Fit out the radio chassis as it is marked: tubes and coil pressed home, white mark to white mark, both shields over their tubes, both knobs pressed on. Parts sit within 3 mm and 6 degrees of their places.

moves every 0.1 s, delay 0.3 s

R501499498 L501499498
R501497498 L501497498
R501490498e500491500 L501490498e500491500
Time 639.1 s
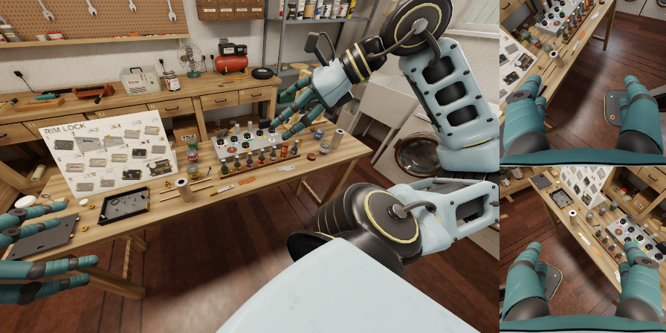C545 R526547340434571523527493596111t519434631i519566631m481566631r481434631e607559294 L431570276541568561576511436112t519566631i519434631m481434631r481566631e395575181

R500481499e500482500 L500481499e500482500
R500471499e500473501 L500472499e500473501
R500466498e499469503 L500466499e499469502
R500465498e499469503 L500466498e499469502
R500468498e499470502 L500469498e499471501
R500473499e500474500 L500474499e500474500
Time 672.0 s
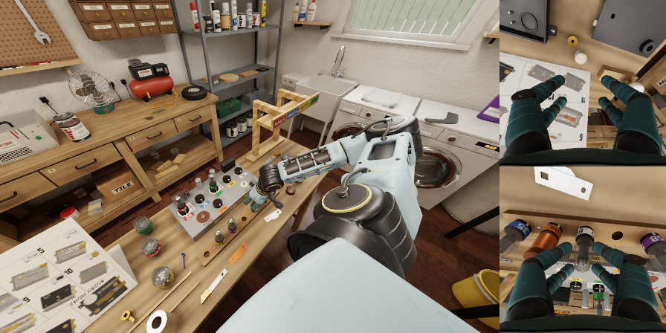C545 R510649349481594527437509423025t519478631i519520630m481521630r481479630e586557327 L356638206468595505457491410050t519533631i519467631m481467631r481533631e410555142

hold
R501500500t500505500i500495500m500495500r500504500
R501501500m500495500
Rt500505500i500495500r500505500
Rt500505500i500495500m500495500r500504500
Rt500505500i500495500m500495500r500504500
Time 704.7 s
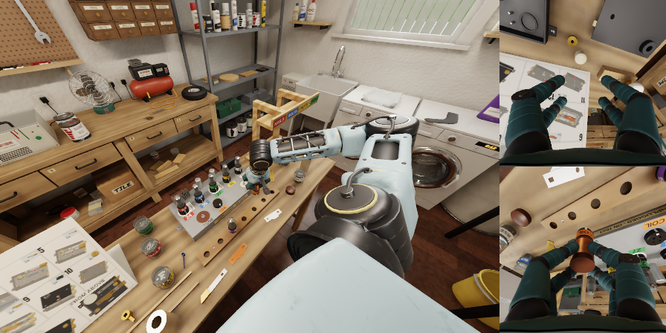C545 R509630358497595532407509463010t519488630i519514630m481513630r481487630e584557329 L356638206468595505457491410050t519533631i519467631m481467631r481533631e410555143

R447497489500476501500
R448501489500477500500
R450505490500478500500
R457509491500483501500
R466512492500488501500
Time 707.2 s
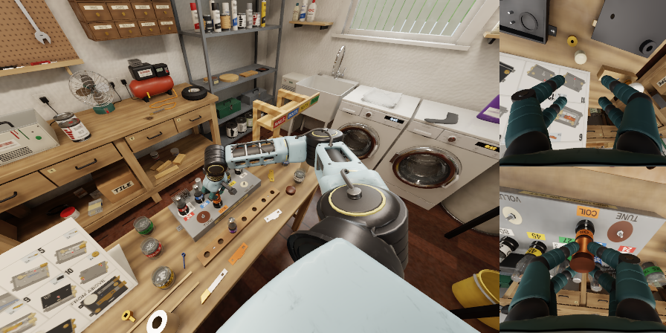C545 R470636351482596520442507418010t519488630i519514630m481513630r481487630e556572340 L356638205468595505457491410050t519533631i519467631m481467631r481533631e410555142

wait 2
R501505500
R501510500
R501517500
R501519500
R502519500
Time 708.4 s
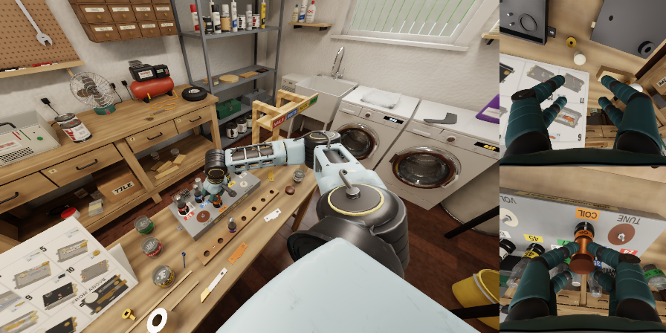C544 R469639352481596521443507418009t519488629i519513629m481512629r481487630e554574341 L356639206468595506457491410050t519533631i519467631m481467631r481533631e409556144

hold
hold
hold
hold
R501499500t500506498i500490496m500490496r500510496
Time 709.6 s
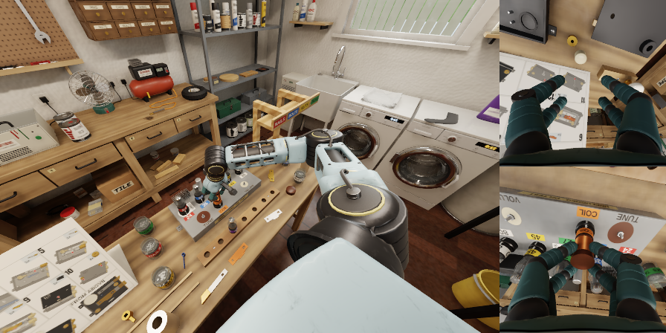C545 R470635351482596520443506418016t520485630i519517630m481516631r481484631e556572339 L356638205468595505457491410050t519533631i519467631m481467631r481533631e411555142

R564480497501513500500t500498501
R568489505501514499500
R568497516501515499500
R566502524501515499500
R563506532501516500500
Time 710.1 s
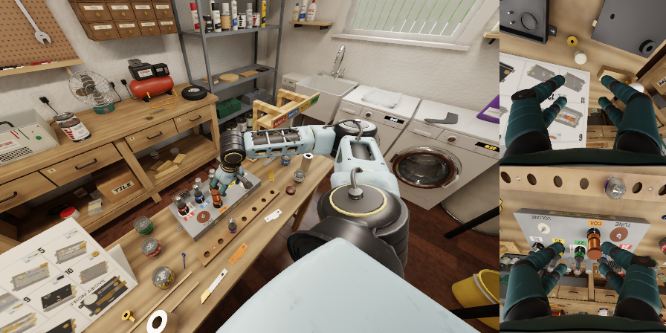C545 R486620347483596523435507424051t519466630i519533631m481533631r481467631e572563336 L356638205468595505457491410050t519533631i519467631m481467631r481533631e410555142

R560508537501516500500e530480471
R557509541502515500500
R554510545502515500500
R552511546502515500500
R551511547502516499500
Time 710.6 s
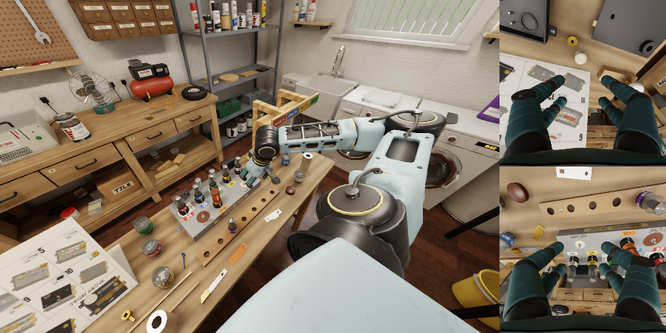C545 R512621357489596527421508440051t519466631i519533631m481533631r481467631e590551323 L356638206468595505457491410050t519533631i519467631m481467631r481533631e410555143

R551511548502516499500
R551511548502515500500
R551511548502515500500
R551511547503515500500
R552511546503516500500
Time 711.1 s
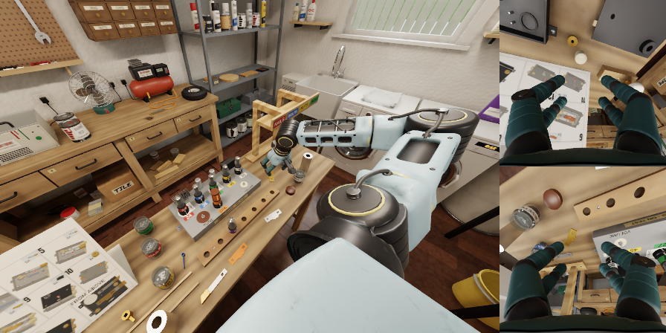C545 R533625376495595531410509458051t519466631i519533631m481533631r481467631e595548318 L356638206468595505457491410050t519533631i519467631m481467631r481533631e410555143

R553511545502516500500
R554511543502515500500
R555510541502515500500
R556510538502514499500
R555509535502513499500
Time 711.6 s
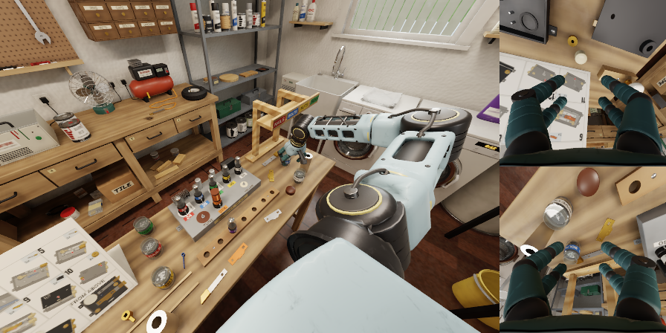C545 R553630395501594533403509478051t519466631i519533631m481533631r481467631e594549319 L356638206468595505457491410050t519533631i519467631m481467631r481533631e410555142

R548507529502509499500
R539505522
R524503513
R512501506501501500500
R504500502
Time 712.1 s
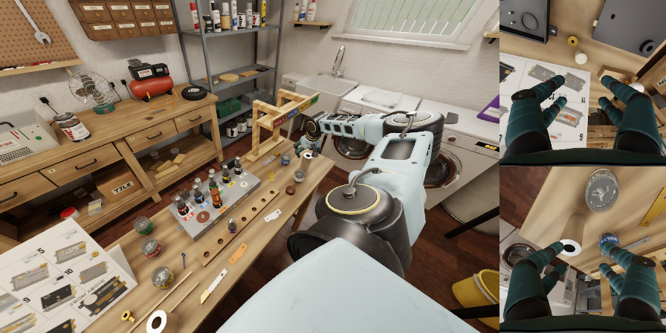C545 R575634411508594534400509497051t519466631i519533631m481533631r481467631e590553324 L356638206468595505457491410050t519533631i519467631m481467631r481533631e410555142

hold
hold
hold
R498504498
R497509498
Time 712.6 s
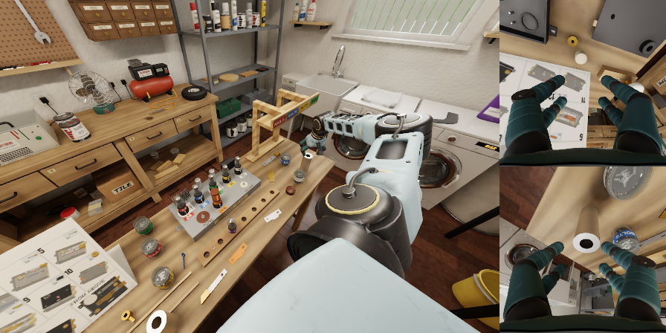C545 R582635415508593535400509499051t519466631i519533631m481533631r481467631e588554325 L356638206468595505457490410050t519533631i519467631m481467631r481533631e410555142

R497514498
R498518498
R499521498
R500522498
R500518499
R501513499
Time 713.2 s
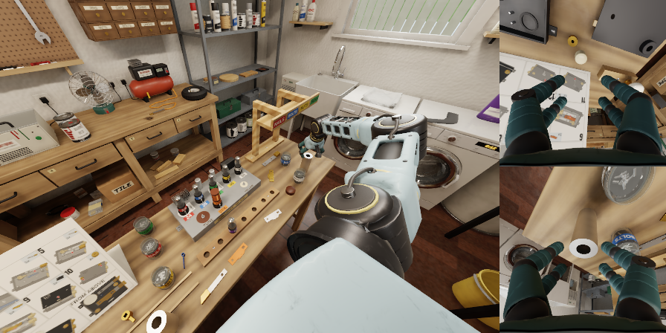C545 R581639414508593535400509499051t519466631i519533631m481533631r481467631e587556326 L356638206468595505457491410050t519533631i519467631m481467631r481533631e410555142

R500508499
hold
hold
hold
hold
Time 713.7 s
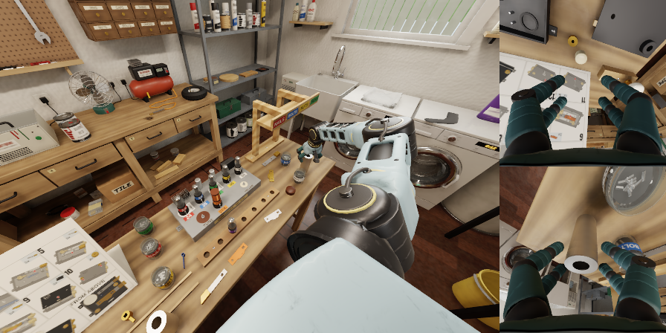C545 R580646414508593535400509499051t519466631i519533631m481533631r481467631e585558328 L356638206468595505457490410050t519533631i519467631m481467631r481533631e410555142

Rt500512500i500489501m500489501r500512501
hold
R501500499t500512500i500488500m500488500r500512500
Ri500494500m500494500r500506500
Rt500506498i500490497m500491497r500509497
Rt500511495i500481493m500482493r500519493
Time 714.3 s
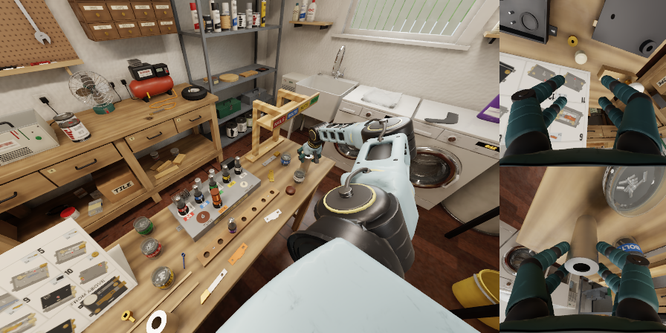C545 R581646414508593535400509499033t519476631i519526632m481525631r481475632e585559328 L356638206468595505457490410050t519533631i519467631m481467631r481533631e410555142

R500500499t500515494i500475490m500476490r500525490
Rr500523490
Rm500478491
R500497499r500522491
R500485499
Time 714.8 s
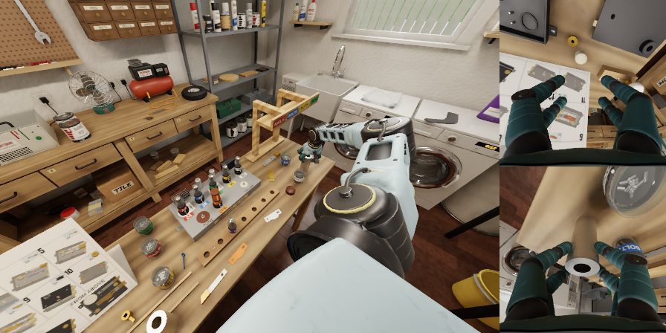C545 R581647414508593535400509499028t519478630i519523631m481522631r481478631e585559328 L356638206468595505457490410050t519533631i519467631m481467631r481533631e410555142

R499471497500499499500
R496454492500497500500
R490442485500494500500e525480477
R483437477500492500500e526478472
R476439470500490500500
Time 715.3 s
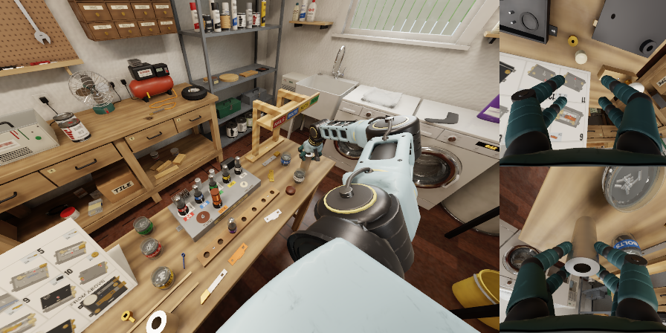C545 R580642414509593535400510499028t519479630i519523631m481522631r481478631e586557327 L356638205468595505457490410050t519533631i519467631m481467631r481533631e410555142

R469444464500489500500
R462450461500488500500
R456456460500487500500
R451462460499487500500
R446468461499487501500
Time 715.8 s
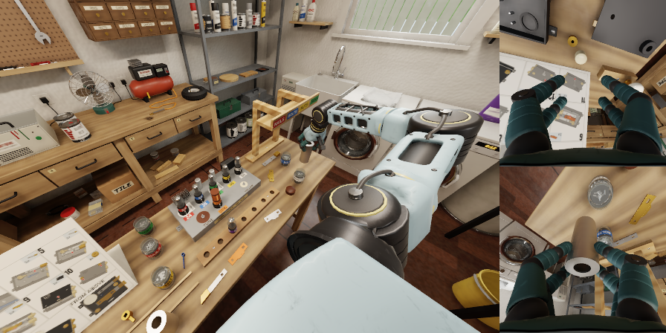C545 R572618404505593536401510487028t519479630i519523631m481522631r481478631e596548317 L356638206468595505457490410050t519533631i519467631m481467631r481533631e410555143

R442473462499488501500
R438477465499488501500
R436481467499487500500
R433485471499487500500
R432488474500487501500
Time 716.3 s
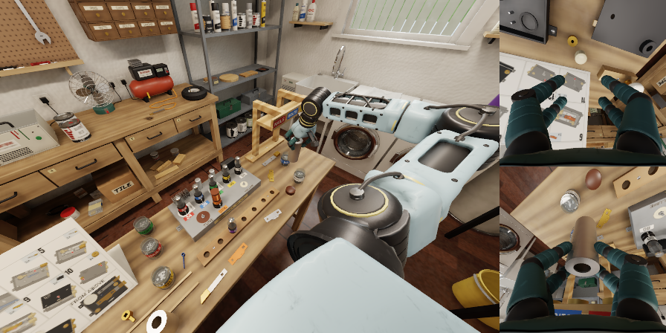C545 R551604389499593537405510470028t519479630i519523631m481522631r481478631e600543310 L356638206468595505457490410050t519533631i519467631m481467631r481533631e410556143

R430491477500487501500
R430494480500488501500
R429496483499488501500
R428499486499488501500
R427501488500487501500
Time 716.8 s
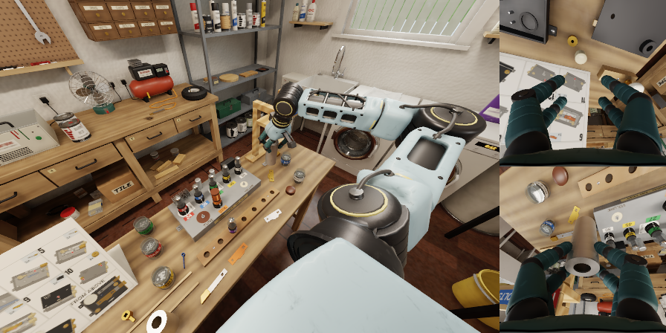C545 R524599379493593536412511454028t519479630i519523631m481522631r481478631e595547318 L356638206468595505457490410050t519533631i519467631m481467631r481533631e410555143

R427504491500488501500
R428506492501488501500e442525530
R428509494500488500500e440521525
R430512494501488500500
R433515494501490500500
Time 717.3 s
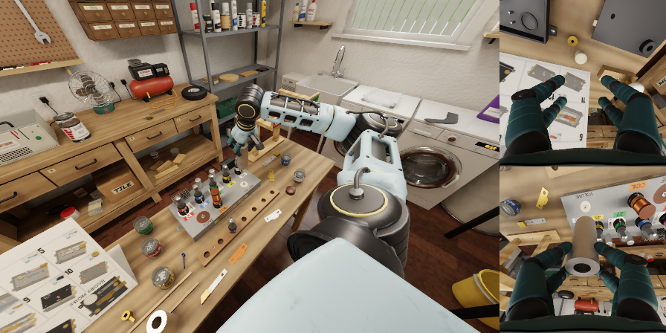C545 R494599374486593533421510440028t519479630i519523631m481522631r481478631e577558334 L356638206468595505457490410050t519533631i519467631m481467631r481533631e410555142

R443517493501493501500
R456516493
R473511495
hold
hold
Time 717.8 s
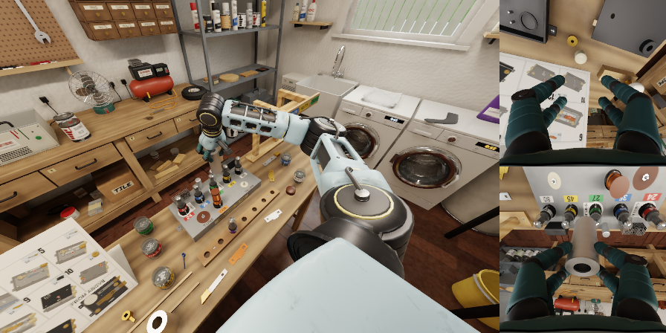C545 R468604372483594531429510430028t519479630i519523631m481522631r481478631e554566342 L356638205468595505457491410050t519533631i519467631m481467631r481533631e411555142

hold
R502500500500499500500
hold
hold
hold
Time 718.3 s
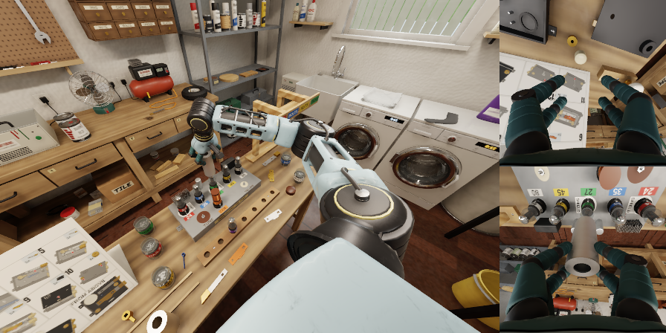C545 R462607371482593531430510429028t519479630i519523631m481522631r481478631e547568342 L356638205468595505457491410050t519533631i519467631m481467631r481533631e410555142

R502501500498500500500
R503503501495500501500
R503508502
R502515501
R502527500
R501538500
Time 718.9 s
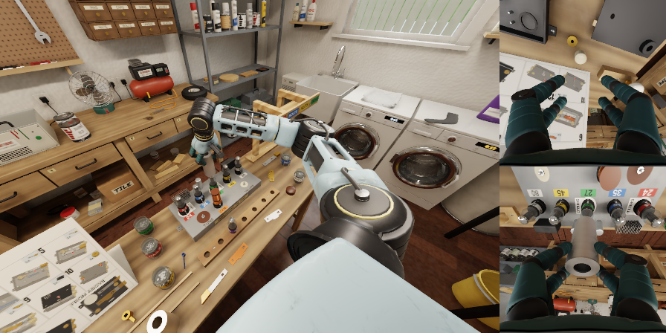C545 R463607371482594529431509429028t519479630i519523631m481522631r481478631e548568342 L356638205468595505457491410050t519533631i519467631m481467631r481533631e410555142

R501547500
R501549499
R502544499
R502537499500500500500
R502527499
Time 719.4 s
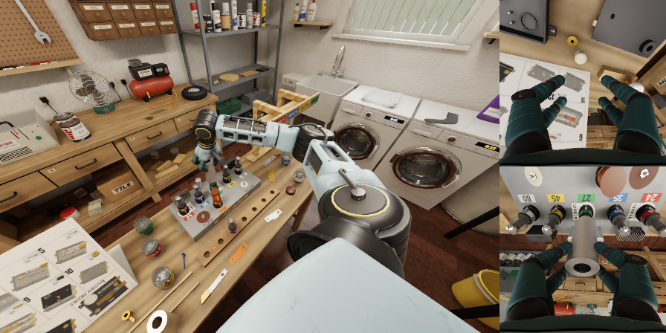C545 R463618371481595527430506428028t519479630i519523631m481522631r481478631e548571341 L356638205468595505457491410050t519533631i519467631m481467631r481533631e410555142

R501519499t499513495i501476490m501479491r501522491
R501514499i501476490m501479491r501522491
R501510499i501476490m501479491r501522491
Ri501477491m501478492r501522492
Ri501477491m501479492r501522492
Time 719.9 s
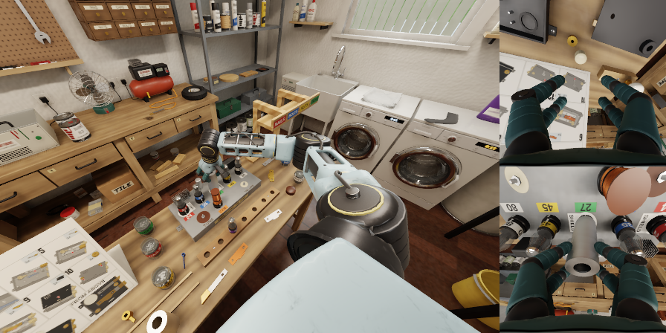C545 R463633371481595527430506428028t519479630i519523631m481522631r481478631e548576340 L356638205468595505457491410050t519533631i519467631m481467631r481533631e410555142

Ri501477491m501479492r501522492
Ri501477491m501479492r501522492
Ri501477491m501479492r501522492
Ri501477491m501479492r501522492
R501500500t500507498i501488496m501489496r501511496
Rt500500501i500500501m500501500r500501500
R501499500t500498500i500502500m500502500r500498500
R501498500t500496500i500504500m500504500r500496500
R502492499t500489500i500510499m500510500r500489500
R502480498t500478500i500521499m500521500r500477499
